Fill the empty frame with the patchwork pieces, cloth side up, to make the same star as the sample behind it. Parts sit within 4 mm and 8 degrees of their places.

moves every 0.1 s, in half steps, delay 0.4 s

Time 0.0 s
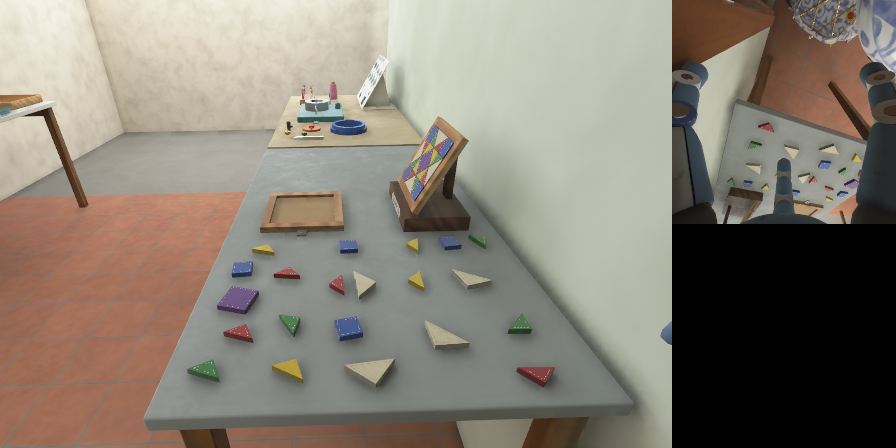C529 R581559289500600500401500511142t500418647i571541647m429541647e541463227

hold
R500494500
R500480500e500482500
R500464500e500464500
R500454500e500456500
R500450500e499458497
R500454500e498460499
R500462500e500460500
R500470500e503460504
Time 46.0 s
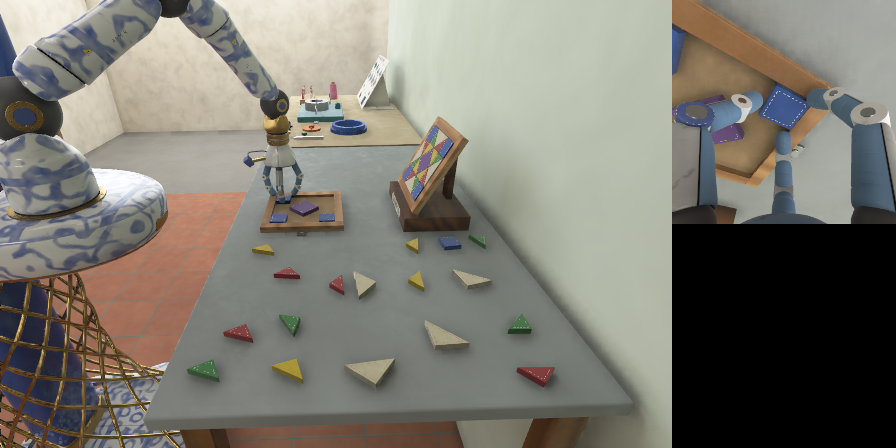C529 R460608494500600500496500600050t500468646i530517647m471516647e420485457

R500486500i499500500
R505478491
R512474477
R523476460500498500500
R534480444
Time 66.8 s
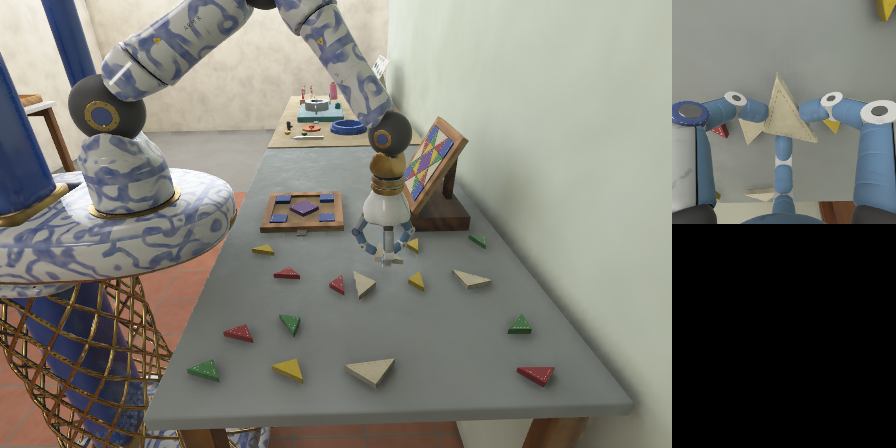C529 R522605409500600500586500449031t500476632i521511632m480511632e472483427

R462498598500518500500
R459498598500518500500
R459500598502518501500
R460500597502518501500
R460500597500518500500e451508558
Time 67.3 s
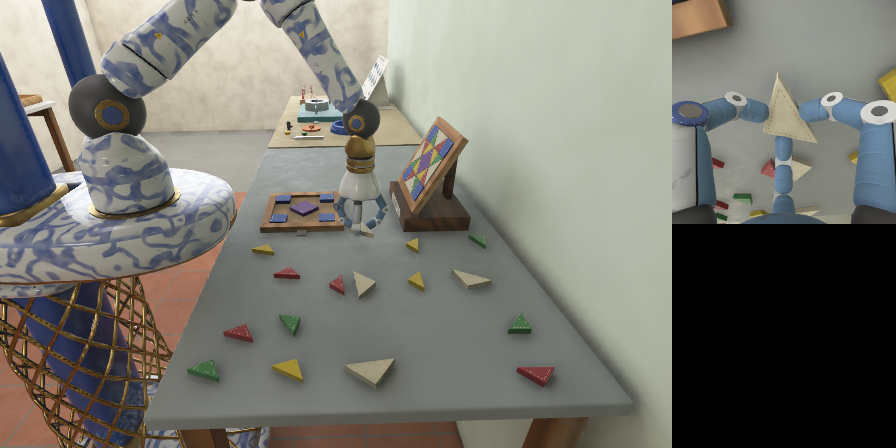C529 R511605435500600500576500435031t500476632i521512632m480511632e462479443

R460502597500518500500e449512557
R464506590502516501500e457514547
R470510577502516501500e468516540
R477512556500516500500
R486512535501512498500
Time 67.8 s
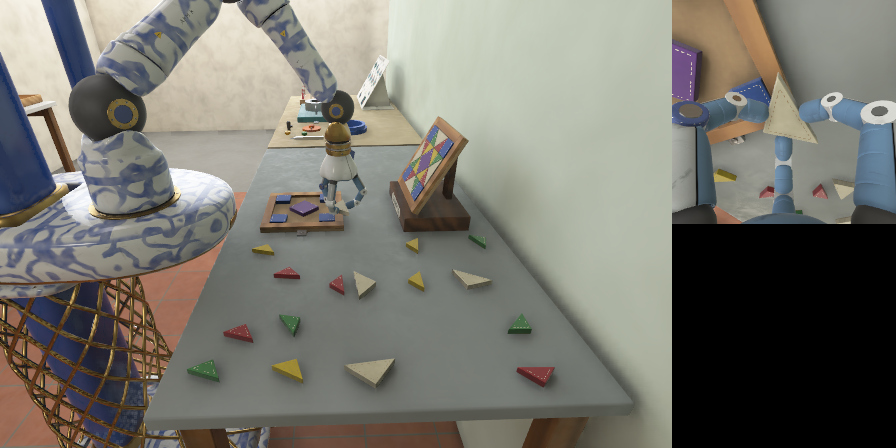C529 R500605462500600499563500423031t500476632i521512632m480511632e449479459

R493510517503506499500
hold
R500500500
hold
hold
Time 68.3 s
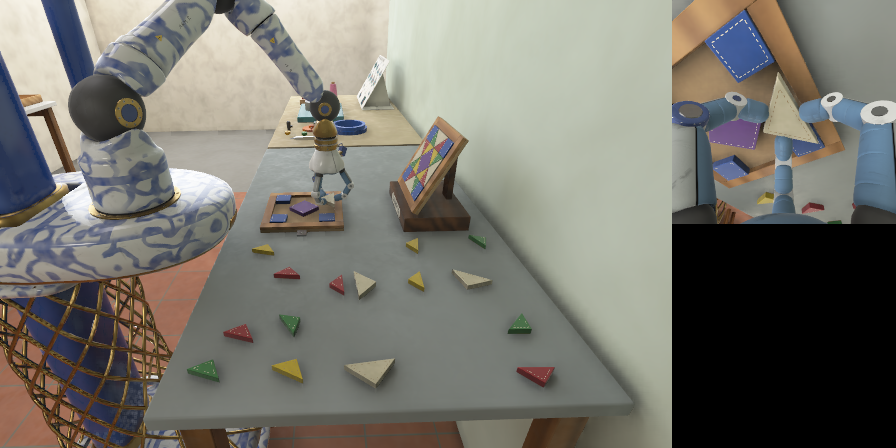C529 R493608479500600500552500415031t500476632i521512632m480511632e441483470

R498506499
R498514499502498501500m502499499
R499516497
R501514498
R501510498
R500506500
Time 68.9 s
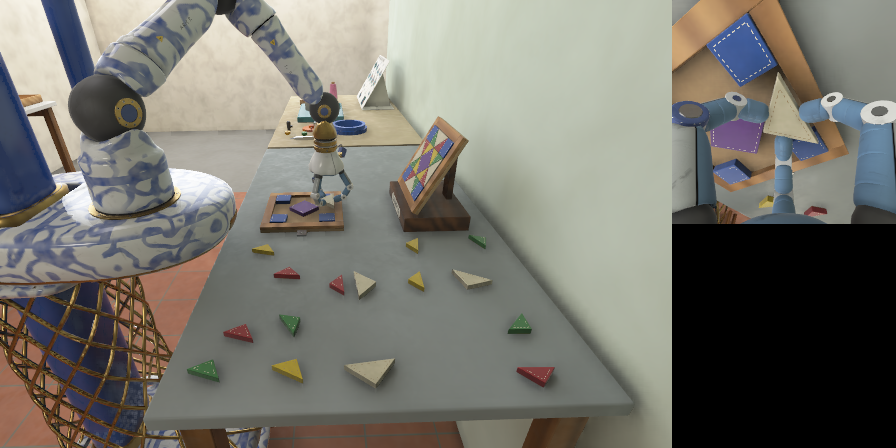C529 R493609479500600501552501415031t500476632i521512632m480511632e441484470

R500504500
Ri497498499m503500499
hold
hold
Rt500501499i498499499m501499499
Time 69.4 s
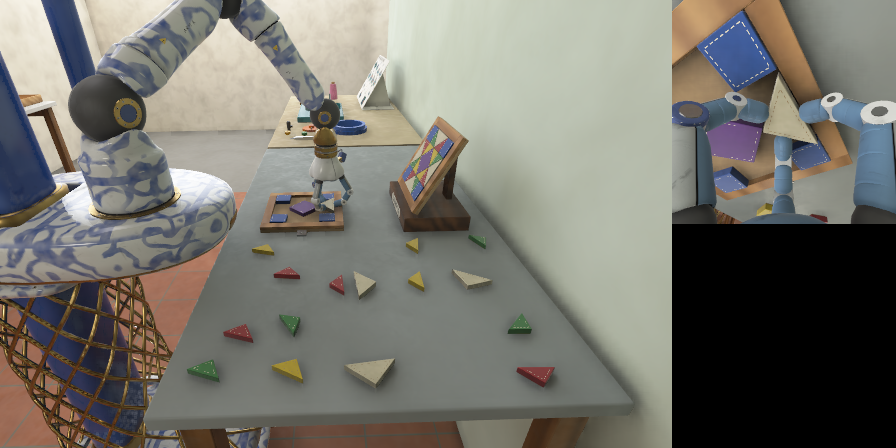C529 R493612479500600501553501415031t500476632i521512632m480511632e443486470

Rt500499500i499500500m500499500
Ri501501500m499500500
Rt500498500m498501500
Rt500498500i502501500m498502500
Rt500497500i502502500m497502500
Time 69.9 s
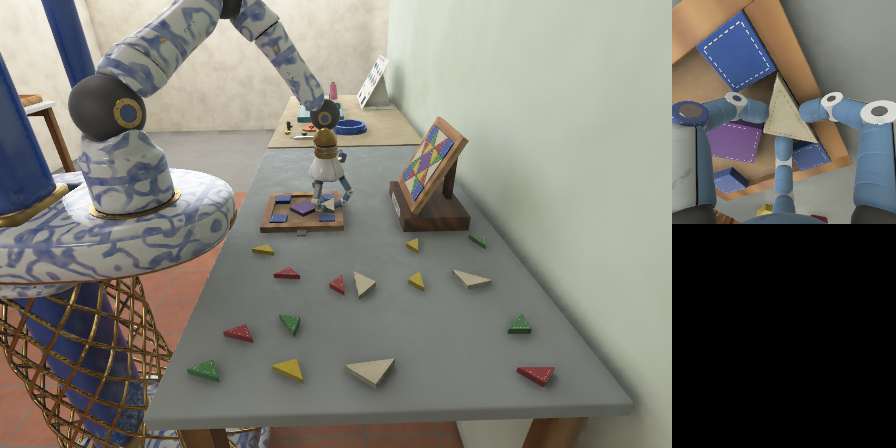C529 R493612479500600501553501415031t500476632i521512632m480511632e443486470

Ri502501500
Rm498502500
hold
hold
R500494500
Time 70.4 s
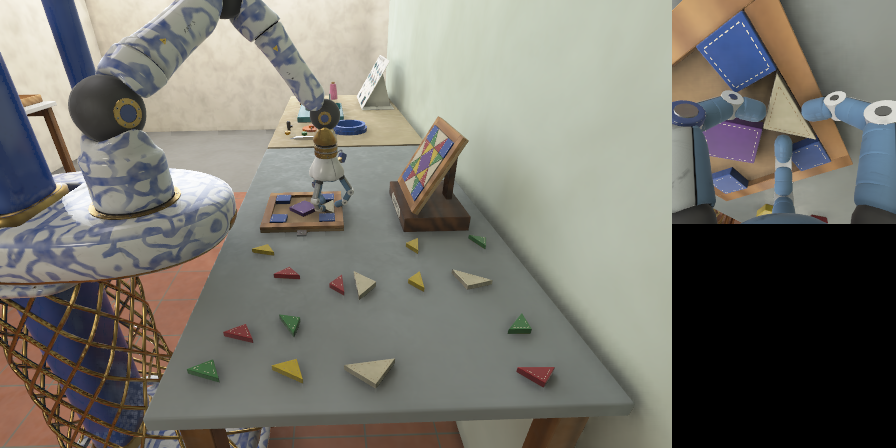C529 R493612479500600501553501415039t500472632i524514633m476513632e443486470

R500486500
R503478490499506502500
R507474474498516504500
R512474452498522504500
R516478431499528502500
R521484414498530504500
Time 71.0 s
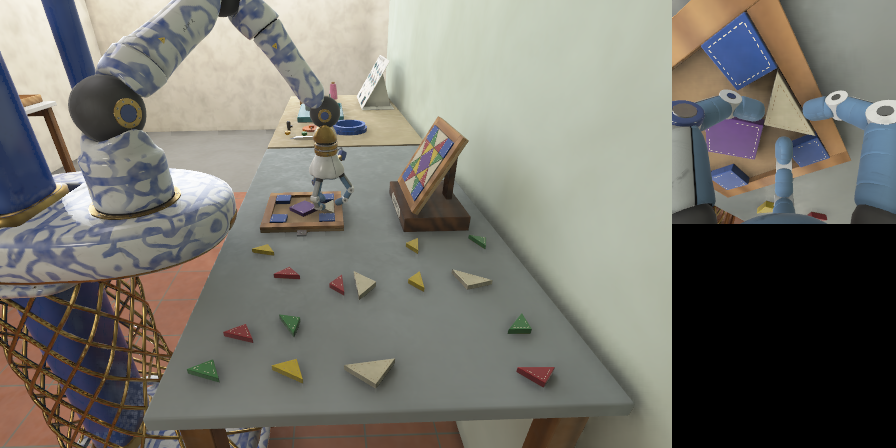C529 R493610479499600501552501415040t500472632i524514632m475514632e443485469

R523492401500532504500i501501500
R524498395498532504500
R525500393497530505500e538506470
R524500395497530505500
R526500396496530503500
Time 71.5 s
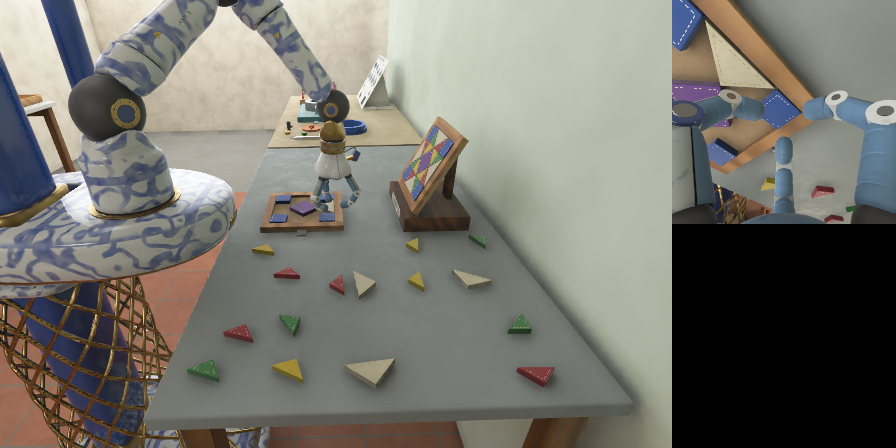C529 R497605461497600501530502405040t500472632i524514632m475514632e446480464

R527500394496532503500
R524500395497532505500
R525500393495530504500
R524500395496530503500
R522500403496530503500
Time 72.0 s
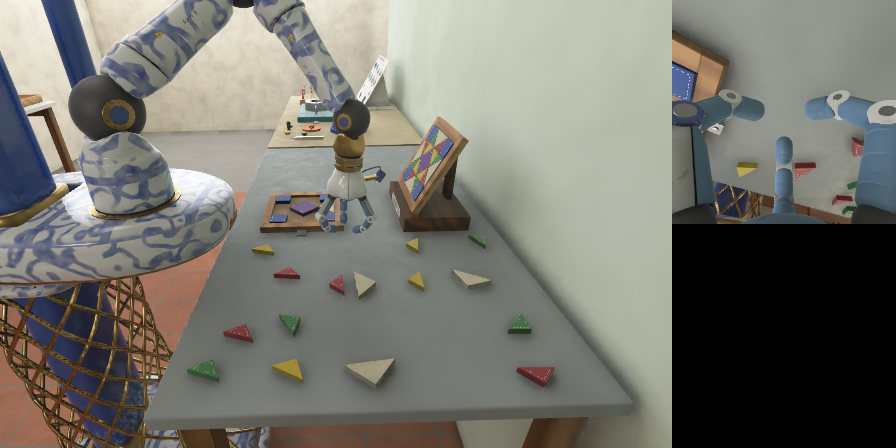C529 R504605432493600500501500400041t500472632i525515633m475514632e457481453

R519500417496530503500e533530472
R514504439496526503500e525528482
R508508464496520503500
R504508480497512501500
R502504492
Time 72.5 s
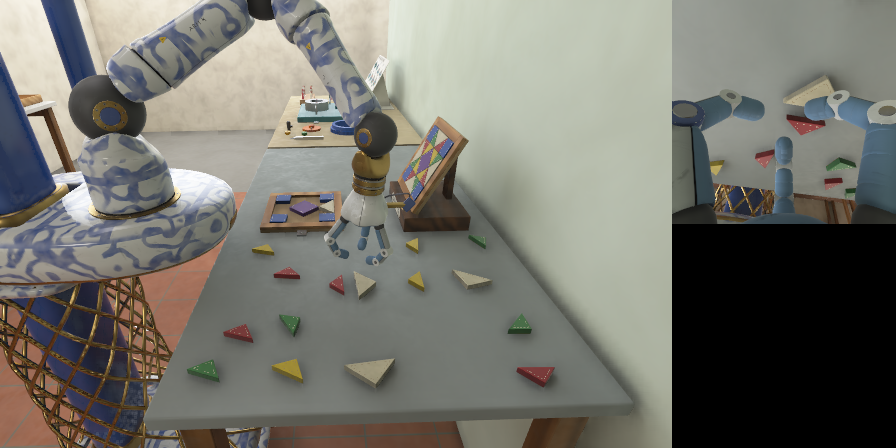C529 R511605404489599500471497404041t500472632i525515633m475514632e469487441

hold
hold
R502516501500502500500t500501500i498499500m502499500
R504532502500504500500t500502500i497498499m503498499
R503536499i498499500m501499500
R500532500i498499499m502499499
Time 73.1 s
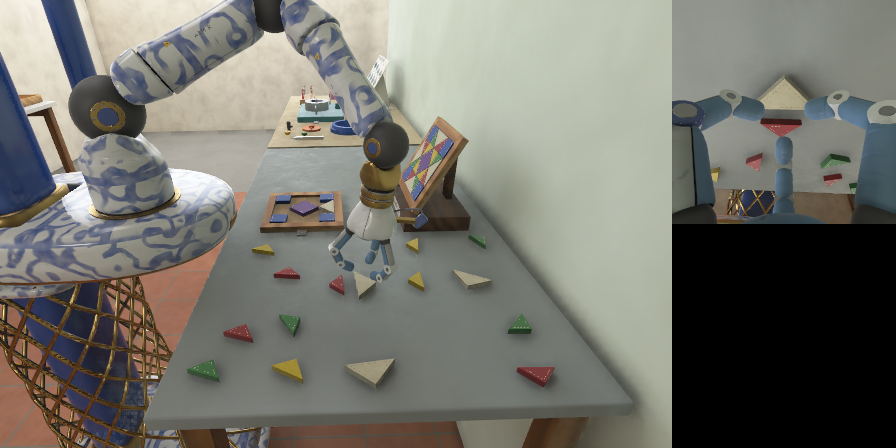C529 R513606397488599500459495409041t500472632i525515633m475514632e474492438

R498526499t500500501i500500501m500500501
R500516500
R500508500
hold
hold
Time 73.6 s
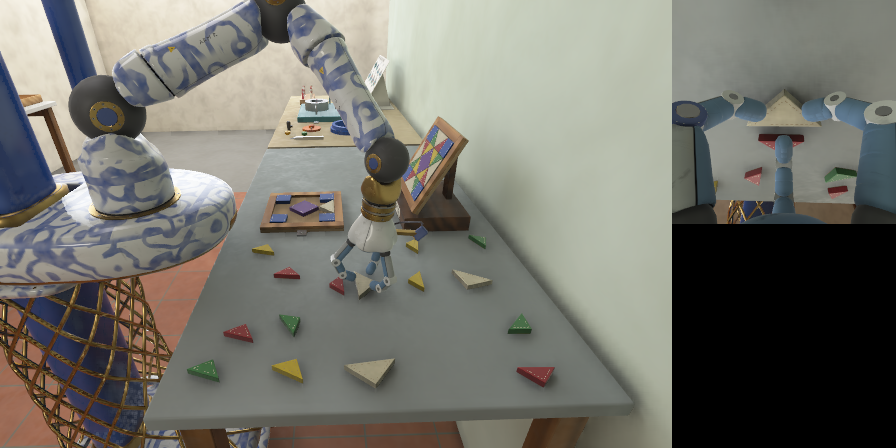C529 R513614397487599500458495409037t500474632i523513632m477513632e476497437

hold
Rt500505500i495497500m505497500
hold
Rt500505500i495497500
Rt500500499i498499498m502499498
Rt500501498i496498497m504498497
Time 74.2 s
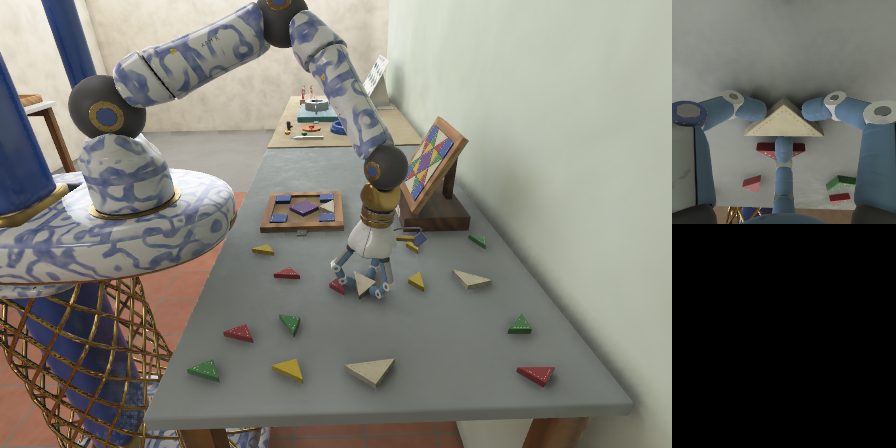C529 R513616397488599500458495410037t500474633i523513633m477513633e477498436

hold
R500496500
R500490500
R497482505500494500500t500502499
R493472514500484500500
R486464527501474498500
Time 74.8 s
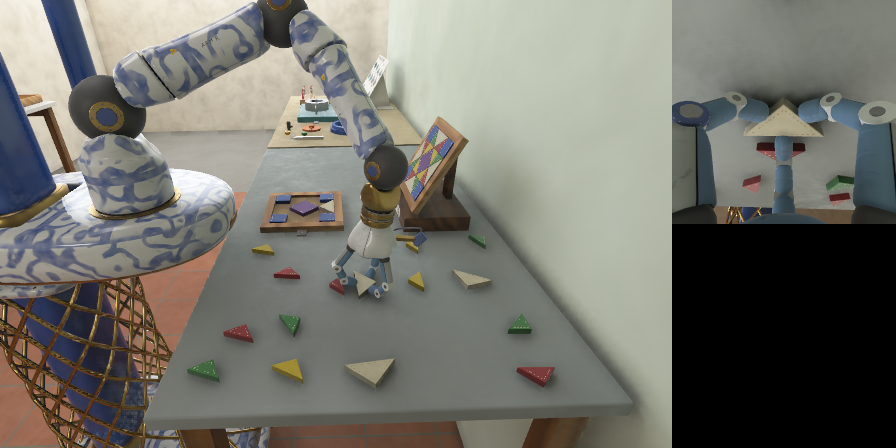C529 R513616397488599500458495409031t500476633i520512633m480511632e477498436

R478462538501468498500
R473468547501466498500
R471478555501466498500
R469488558501466498500
R466494559500464500500
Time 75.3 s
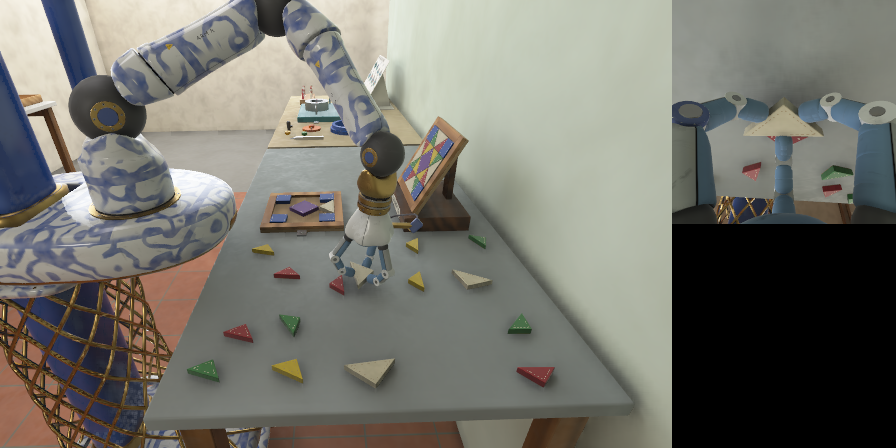C529 R512610400489599499469495405031t500476632i520512633m480511632e473492439

R467498557500464500500
R468500560500466500500e466484530
R468500560500466500500e465486531
R468500560500466500500
R469500558500466500500
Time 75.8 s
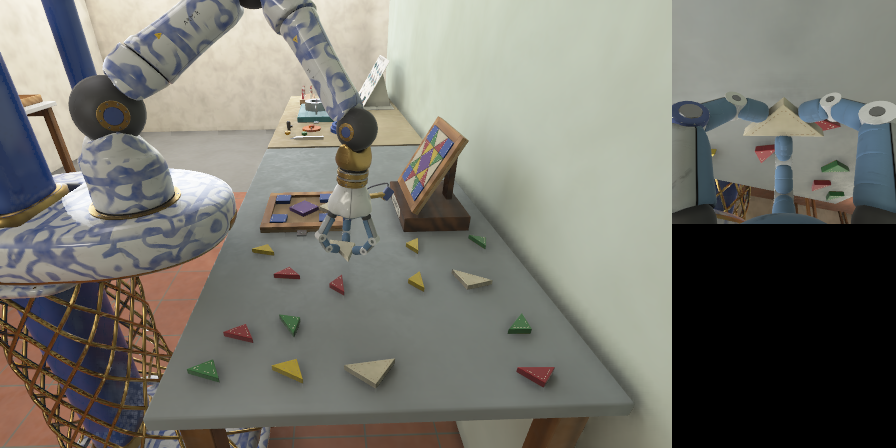C529 R503605415492600496501496400031t500476632i520512633m480511632e463482445

R467500557500464500500
R467498557499464502500
R466498559499466502500
R468500560500466500500
R469500558500466500500
